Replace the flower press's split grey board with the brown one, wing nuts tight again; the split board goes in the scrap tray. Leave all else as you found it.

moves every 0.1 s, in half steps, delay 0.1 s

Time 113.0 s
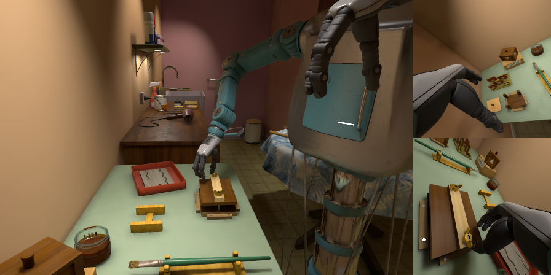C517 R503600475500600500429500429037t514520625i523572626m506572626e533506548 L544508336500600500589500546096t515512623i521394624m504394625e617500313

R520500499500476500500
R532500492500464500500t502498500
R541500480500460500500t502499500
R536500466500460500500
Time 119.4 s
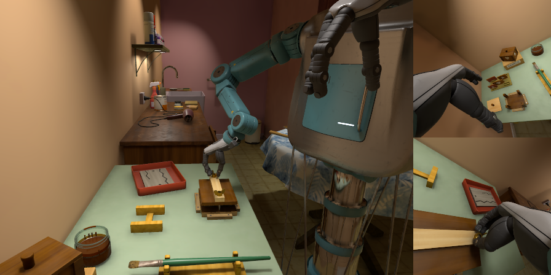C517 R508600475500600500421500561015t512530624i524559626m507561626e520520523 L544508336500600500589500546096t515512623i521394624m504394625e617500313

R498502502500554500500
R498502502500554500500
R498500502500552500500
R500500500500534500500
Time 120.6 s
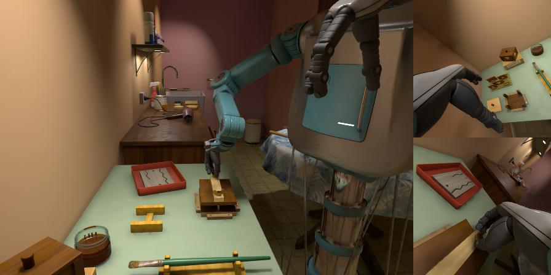C517 R508600475500600500469500595020t509529624i524563626m507565625e520525517 L544508337500600500589500546096t515512623i521394624m504394625e617500313

R498500502502538500500
R500500502502526500500
hold
hold
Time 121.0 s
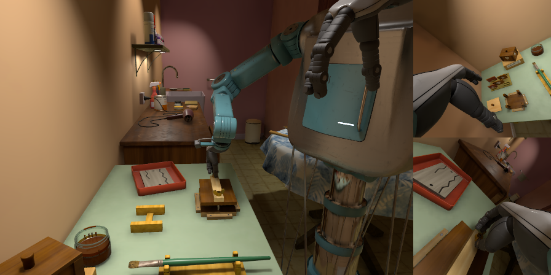C517 R508600476500600500486500599020t507529624i524563626m507565626e521526515 L544508336500600500589500546096t515512623i521394624m504394625e617500313

R500502500500476500500
R500502498500452500500t508499501i500503500m499501500
R500500498500450500500t507494501i500508500m499506500
R500500498498458500500t505491500i500511500m500509500
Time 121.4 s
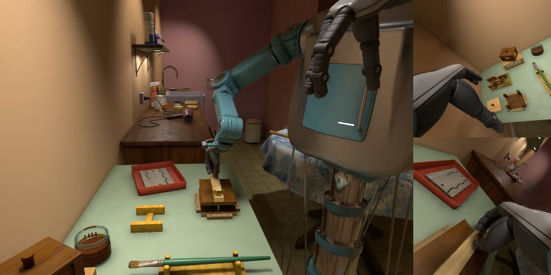C517 R508600475500600500461500592024t512527625i524566626m506567625e521525517 L545508337500600500589500546096t515512623i521394624m504394625e617500313

R498500498500476500500t503491500m500508500
R500500498500492500500
Rt500498500
hold
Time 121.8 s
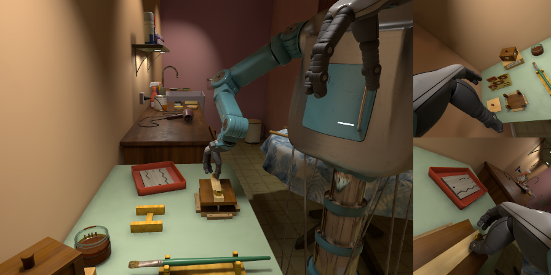C517 R508600475500600500451500587040t515519625i524574626m506574625e521524518 L544508336500600500589500546096t515512623i521394624m504394625e617500313

R502498502
R500480502
R500460498500494500500e488478509
R499458488500466500500e487472511
R501468476500434500500e491472514
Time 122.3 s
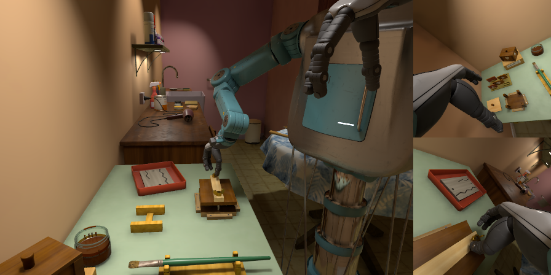C517 R508594474500600500443500582040t515519625i524574626m506574625e519520520 L544508336500600500589500546096t515512623i521394624m504394625e617500313

R502480466500420500500e493474514
R504490460500418500500e493476512
R502494458500418500500e495476514
R502496458500416500500t500504500i500496500m500497500e497474518
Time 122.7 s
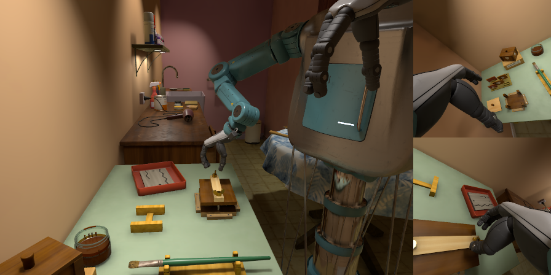C517 R508591467500600500409500542040t515519625i524574626m506574625e517515523 L544508337500600500589500546096t515512623i521394624m504394625e617500313

R502498458500416500500t500506500i500494500m500491500e497472520
R504500458500418500500t500506500i500494500m500495500e499474522
R504500458500418500500t500505500i500494500m500494500e499470522
R502500458498418498500t500505500i500495500m500496500e497466518
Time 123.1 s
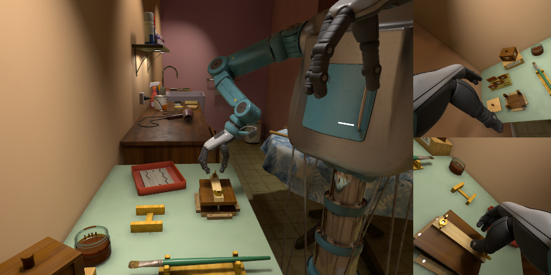C517 R509590457499600500403500474028t515525625i524568626m506568626e517509527 L544508337500600500589500546096t515512623i521394624m504394625e617500313

R502502460500418498500t500502500i500498500m500499500e495466514
R502502458500416500500t501508498i500495499m500496499e492470504
R500502458498416500500t500502500i500499500m500498500e486468493
R502504458498418498500t500508498i500495499m500495499
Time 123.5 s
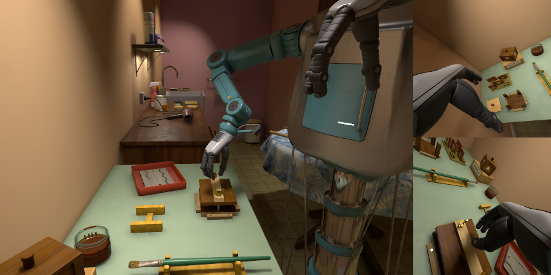C517 R510591449500600500431500428019t516530624i524564625m506565625e515502527 L544508337500600500589500546096t515512623i521394624m504394625e617500313

R502508460500418498500t501514496i499492498m500492497
R502514464500422500500t500498500i500501500m500501500
R501512478500452500500
R500510492500482500500
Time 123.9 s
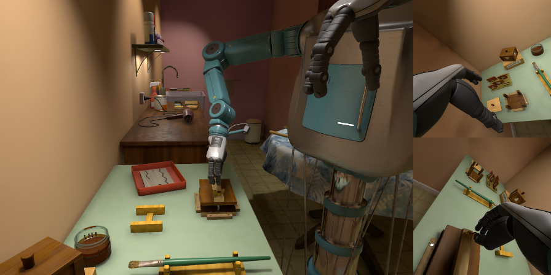C517 R510593441499600500480500402008t516537622i523560625m506560624e509496518 L544508336500600500589500546096t515512623i521394624m504394625e617500313

hold
hold
hold
hold
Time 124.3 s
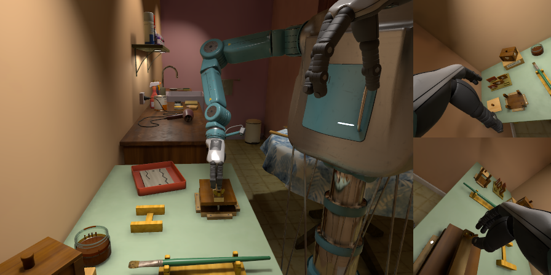C517 R510594441500600500484500401019t515530624i524564625m506564625e509496517 L544508337500600500589500546096t515512623i521394624m504394625e617500313

hold
R514506497
R524516495
R518526495
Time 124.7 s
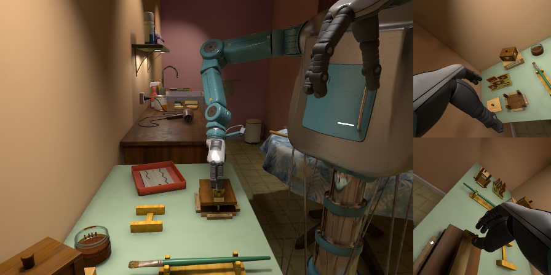C517 R512595441500600500483500401019t515530624i524564625m506564625e509498517 L544508337500600500589500546096t515512623i521394624m504394625e617500313

R506532498500506500500
R502522496500538500500e521550517
R500508496498574500500e531562524
R498500498498592500500e531564512
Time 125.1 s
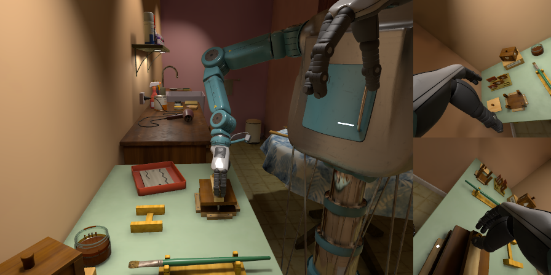C517 R513600440500600501465501406020t515529624i524564625m506564625e513508519 L544508336500600500589500546096t515512623i521394624m504394625e617500313

R496498496498594500500
R496498494500594500500t501502500
R496500496500596502500t501502501e514558453
R496500498500596502500t502503500
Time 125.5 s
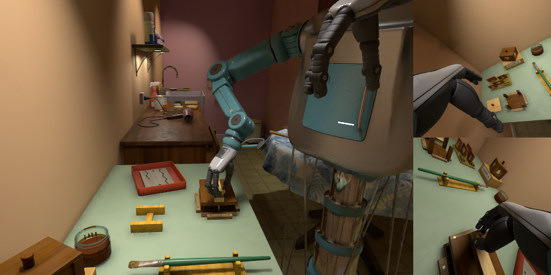C517 R512600439500600500410500457021t514528624i524564625m506564625e517521515 L544508337500600500589500546096t515512623i521394624m504394625e617500313

R496498498500594502500m500499500
R496500498500594500500t503504500e519550435
R496500500500592500500
R496498500502582502500
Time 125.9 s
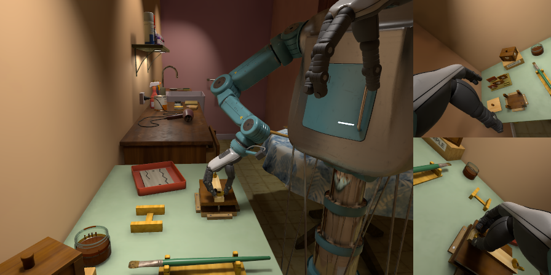C517 R512600439500600499401501516020t514529625i524564625m507565626e521532502 L544508337500600500589500546096t515512623i521394624m504394625e617500313

R496500500502572502500t503504499e519530449
R496500500500566500500
R496500502500560500500
R498500502500538500500m499498499
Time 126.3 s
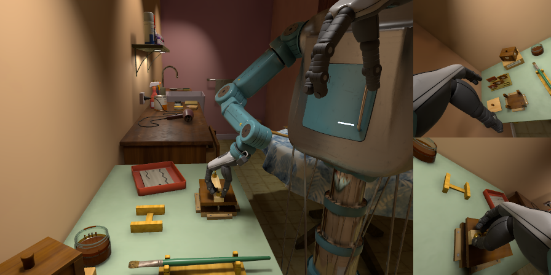C517 R511600440500600500422500563020t514529625i524564625m507565626e526537493 L544508336500600500589500546096t515512623i521394624m504394625e617500313

Rt503504499
Rm499497499
hold
R500500500502496500500t503502499i500503500m500499499
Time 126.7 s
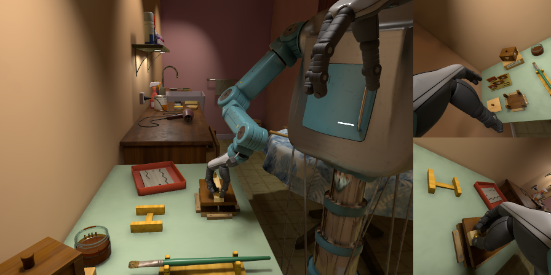C517 R511600440500600500430500571020t515529625i524564625m506565626e526538492 L544508337500600500589500546096t515512623i521394624m504394625e617500313

R500500500500476500500t503495499i500508500m500506499
R502500498500454500500t503491499i500510500m500510499
R502498498500448500500t502489499m500510500e479478529
R502500498500456500500t499493500m500505500
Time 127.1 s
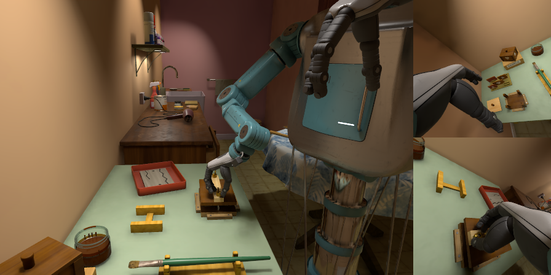C517 R511600440500600500416500554033t517524624i524572625m506572625e524535497 L544508337500600500589500546096t515512623i521394624m504394625e617500313

R502500500500476500500m500501501
R500500500500492500500t498500501
hold
R500500500
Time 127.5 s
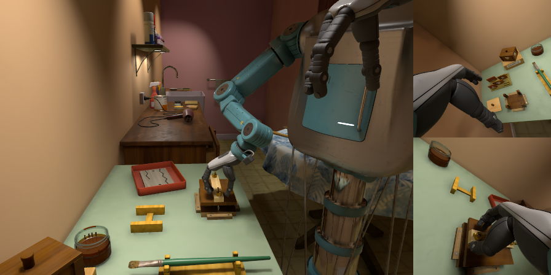C517 R511600439500600500408500540040t516519624i524574625m506574626e523534499 L544508336500600500589500546096t515512623i521394624m504394625e617500313

R500498500
R500490500
R500482500
R500476500
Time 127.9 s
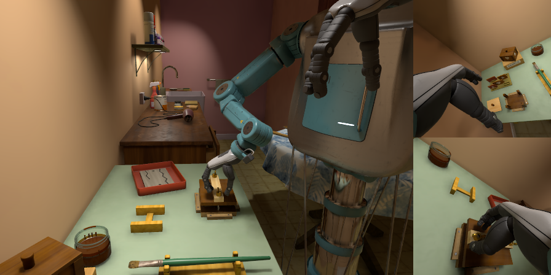C517 R511598439500600500408500540040t515519624i524574625m506574626e522533499 L544508336500600500589500546096t515512623i521394624m504394625e617500313

R500474500
R500484498e514514509
R500494498e539538514
R502500502500500500500e553550515
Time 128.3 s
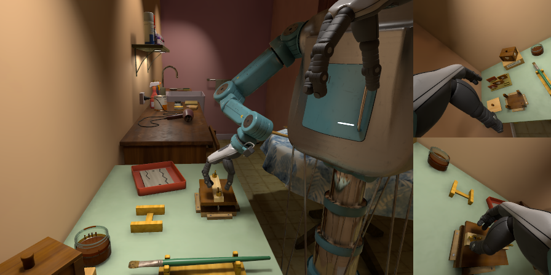C517 R511594439500600500408500540040t515519624i524574625m506574626e525536500 L544508336500600500589500546096t515512623i521394624m504394625e617500313

Re557550513
Re560548507
Re564546503
Re568544497
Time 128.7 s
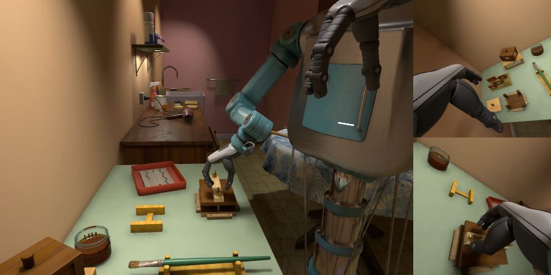C517 R511594439500600500408500540040t515519624i524574625m506574626e538547502 L544508336500600500589500546096t515512623i521394624m504394625e617500313

Re572540492
Re573536486
Re575534482
Re577530476
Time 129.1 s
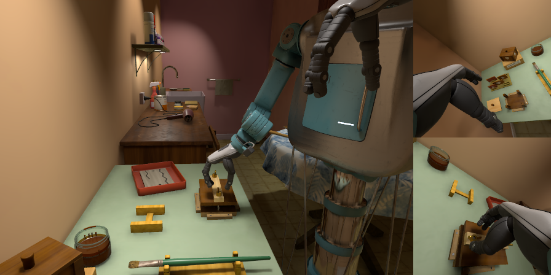C517 R511594439500600500408500540040t515519624i524574625m506574626e553555500 L544508337500600500589500546096t515512623i521394624m504394625e617500313

Re579524470
R500500498500496500500t500502500i500498500m500497500e577518470
R502500500500464500500t500508500i500492500m500494500e543508516
R502498500500428502500t500507500i500490500
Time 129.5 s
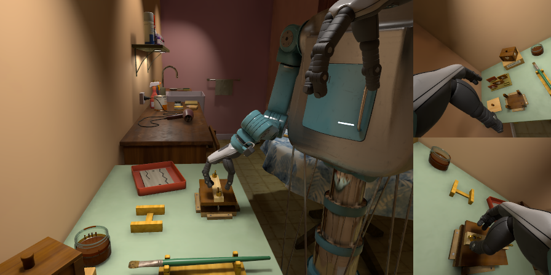C517 R511594439501600500405501531035t516522624i524572625m506572626e567558497 L544508336500600500589500546096t515512623i521394624m504394625e617500313

R504498500500410502500i500495500m500494500
R506498500498404500500t500504500i500496500m500494500
R506500500498404498500t500502499m500498499e439452603
R506500500500404498500t501512497i499493499m500495498
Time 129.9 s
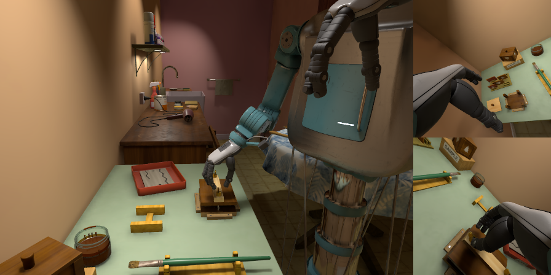C517 R512594439500600500410500456021t516528624i524564625m506565625e559552518 L544508336500600500589500546096t515512623i521394624m504394625e617500313

R506500502500404498500t499500500i500499500m500499500
R504500504498404498500t500510497i499495498m500494498
R502500506498404498500t499496502i501502501m500501501
R502500506500404498500i500502500
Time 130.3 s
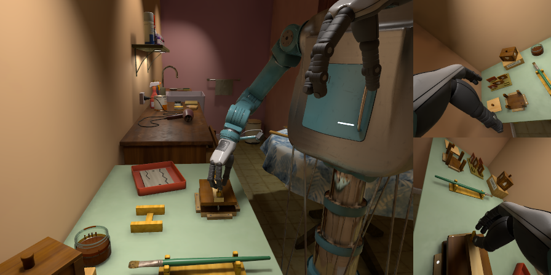C517 R513594440499600500461500408013t515533623i524562625m506562624e543538531 L544508337500600500589500546096t515512623i521394624m504394625e617500313

R500500506500408498500
R498498506500410498500t500498500
R498498506500408498500
R498500506500406498500
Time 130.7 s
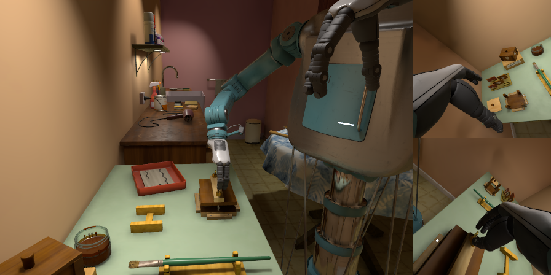C517 R513594441499600500527501404019t515530624i523564625m506564625e529527529 L544508337500600500589500546096t515512623i521394624m504394625e617500313

R498500504500404498500
R498498504500402498500
R498498502500402498500
R496500502500406500500
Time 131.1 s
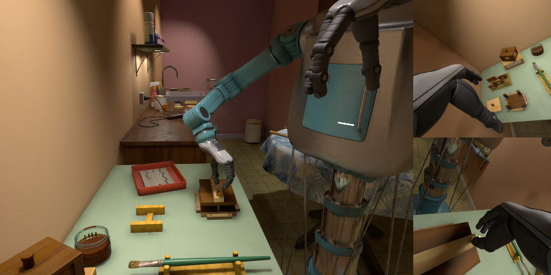C517 R513594442500600499578499437019t515530624i523564625m506564625e521527515 L544508337500600500589500546096t515512623i521394624m504394625e617500313

R496506502502436500500
R498512502502474500500
R500520502
R500524502
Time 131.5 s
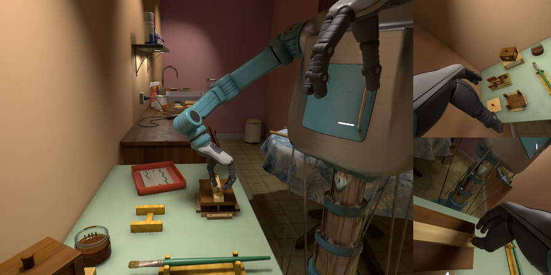C517 R513596442501600500592499462019t515530624i523564625m506564625e519528507 L544508337500600500589500546096t515512623i521394624m504394625e617500313

R500522500
R500516498
R500508500500516500500
R502504500500538500500
